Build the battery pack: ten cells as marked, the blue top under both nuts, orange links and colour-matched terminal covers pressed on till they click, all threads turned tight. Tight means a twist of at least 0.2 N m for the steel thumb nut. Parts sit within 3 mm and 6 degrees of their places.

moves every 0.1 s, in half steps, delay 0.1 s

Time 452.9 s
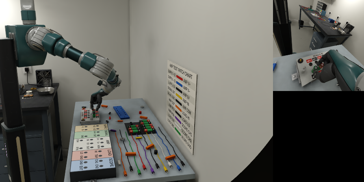C515 R439636657482596480421498561011t515528624i515565626m506543566r490542559l478540553e459559581

R592506457501530496500i500500499m500500504r500500504l500500503
R592516457500530496500m500500502r500500502e495486470
R593518459500530494500m500500502r500500502l500500502e496488477
R592520459500530494500m500500502e496494483
R590520458502530494500m500500502l501500502
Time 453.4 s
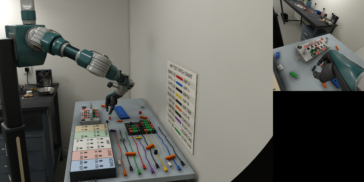C515 R464637646481597486441500581011t515528624i515565625m506542572r490541565l478539558e457554570

R592520457502530494500m500501502
R592522457500530494500r500499501
R592522459500528496500
R586522461500528496500
R578520466502526494500
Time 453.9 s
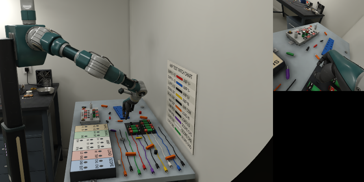C515 R488643634482598492465501594011t515528624i515566625m506543574r490540566l479539560e456556569

R563520471502522494500
R540520479500514496500
R521518489499508497500
R506512496
hold
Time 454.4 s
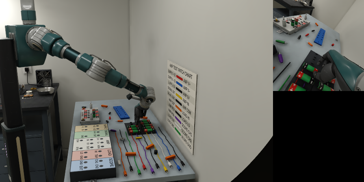C515 R503649627484599496481501598011t515528624i515566625m506543574r490540566l479539560e456561574

hold
hold
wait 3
R496496500e504496506
hold
hold
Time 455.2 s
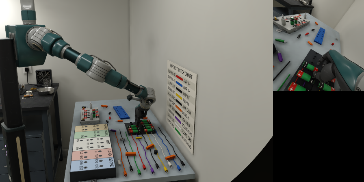C515 R503649627484599496482501598011t515528624i515566625m506543574r490540566l479539560e456561575

hold
R496504500500498500500
R496510500
R496516500500498500500
R497516501500498500500
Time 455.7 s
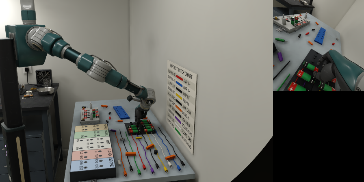C515 R503651627484599496481501598011t515528624i515566625m506543574r490540566l479539560e456561576

R497514501
R496510500
hold
hold
hold
R497498501t500503500i500498500
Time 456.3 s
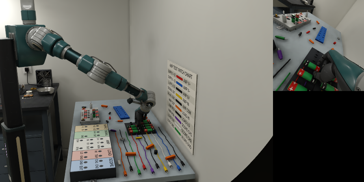C515 R503654627484599496480501598011t515528624i515566625m506543574r490540566l479539560e456564579

Rt500505500i501496500
hold
Rt499505500i500496500
Rt499500500i500498500
Rt500502499m500500499r500500499l500500499
Ri500499499m500500498r500501498l500501498
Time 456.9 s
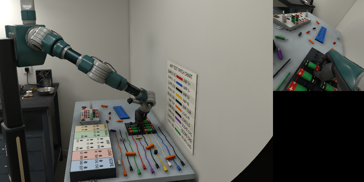C515 R503654627484599496480501598006t515532625i515563626m506543574r490540566l479539560e456564579

Rt500504499i500498499
R498494499500502500500r500500498
R498490499500502504500m500500499
R496484500500500506500r500500499
R493476502498500510500
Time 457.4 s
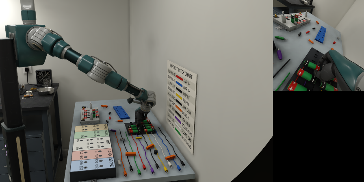C515 R504653627483598496481500598006t515532624i515563625m506543572r490540564l479540558e456563579

R490470498497500512500
R486470497497500514500
R484470498497500514500
R482474497497500514500
R482478497497500514500
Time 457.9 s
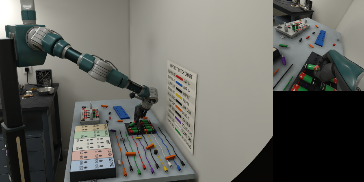C515 R501647627472596494481500598006t515532624i515563625m506544572r490541564l479540558e457561579

R484484498497500512500
R487488499497500507500
hold
hold
R496498499
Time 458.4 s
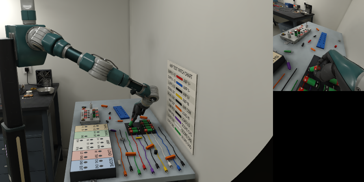C515 R498643627464593492480500598006t515532624i515563625m506544572r490541564l479540558e458560579

hold
Rt501505499i501496499
Rt501509498i501491498m500500498r500500499l500500499
R496494500t502514496i502486496m500500497r500500497l500500498
R490480505501500498500t502515495i502485495m500500497l501500498
R480464512501500496500m500500497r500500497l501501498
R456462530504500491500m500500497r500500497l501501498e497464447
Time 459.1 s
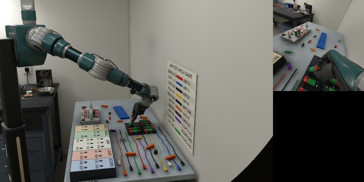C515 R498642627464593492480500598004t515533624i515561625m507544569r490540561l479540556e458559578

R431468548504500484500m500500497l500500498
R416476561505502483500m500500497r500501497l500500498
R412484564505502483500
R412490566507500483500m500501498l500501498
R412492564507500483500
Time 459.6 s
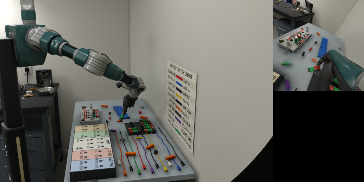C515 R483635639477597495481500598004t515534624i515561625m507544565r490541557l479541553e455551563

R412494564507500483500m500501498r499501499
R412494564505502483500e506494507
R412494564505502483500e510496517
R414492565505500483500
R412494564504500484500
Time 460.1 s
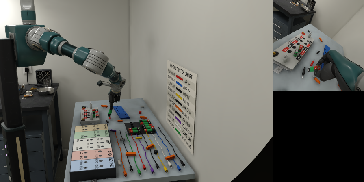C515 R462634657492600499482499598005t515534624i515561625m507545563r490542556l478541552e455549563

R412494564505500483500
R412496564505502483500
R417496564507502483500
R426498557506502485500
R438500549505502487500
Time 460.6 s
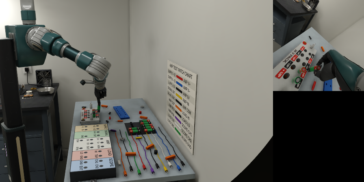C515 R440633674507600503482498598005t515534624i515561625m507545562r490542556l478541552e456559573

R454506534504500489500
R471510519503500493500
R486508507
hold
hold
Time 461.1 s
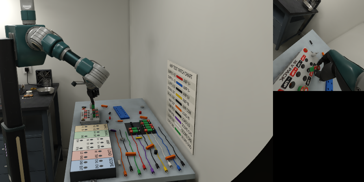C515 R430635683515599506482497598005t515534624i515561625m507545562r490542556l478541552e453569580

hold
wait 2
R498502499
hold
R498500499498500499500
hold
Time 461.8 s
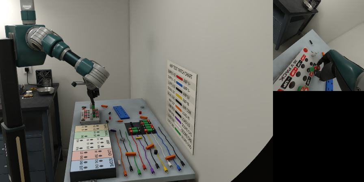C515 R431635682515599506482497598005t515534624i515561625m507545562r490542556l478541552e453569580

hold
hold
R497502503501500498500
R497504503502500494500
R495508502
R496508500
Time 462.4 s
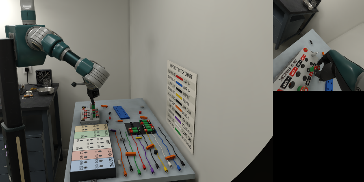C515 R431635683517598506482497598005t515534624i515561625m507545562r490542556l478541552e453570580

R497508501
R497508501
R496510500
R496512499
R498512499
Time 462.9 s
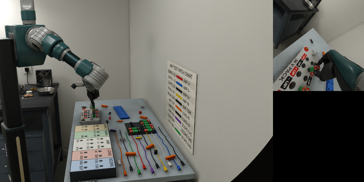C515 R431638683517598506482497598005t515534624i515561625m507545562r490542556l478541552e452571581

R498510499
R497510501
R496510500t500514496r500501499l500501499
R496510500
R498510499
